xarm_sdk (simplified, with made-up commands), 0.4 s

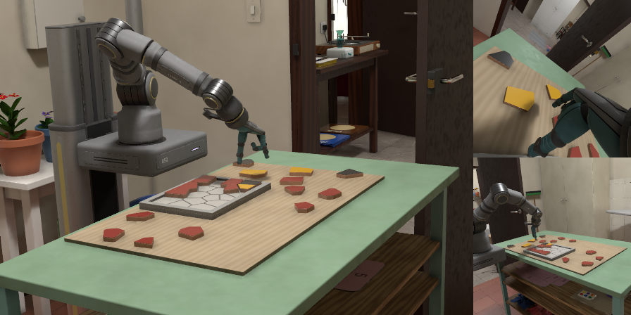R 461 -24 79, 1 2 -100, 46 89 2, 51, tips 13 -4 105, 12 82 105, 5 37 62. Base. Camera 1457 -1722 552, -51 83 -23, 86 52 -4
arm.set_servo_cartesian([460.6, -24.3, 79.0, 179.1, -0.1, 152.7])
arm.set_gripper_position(538)
arm.move_thumb(12.8, -4.1, 104.8)
arm.move_index(12.4, 82.4, 105.4)
arm.move_middle(5.5, 36.5, 61.9)
base.move(0.0, 0.0, 0.0)

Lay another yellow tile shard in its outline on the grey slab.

arm.set_servo_cartesian([528.9, 88.7, 56.5, 178.5, 0.0, 185.8])
arm.set_gripper_position(539)
arm.move_thumb(12.9, -4.0, 104.9)
arm.move_index(12.5, 82.4, 105.5)
arm.move_middle(5.5, 36.6, 62.5)
base.move(0.0, -0.1, 0.0)
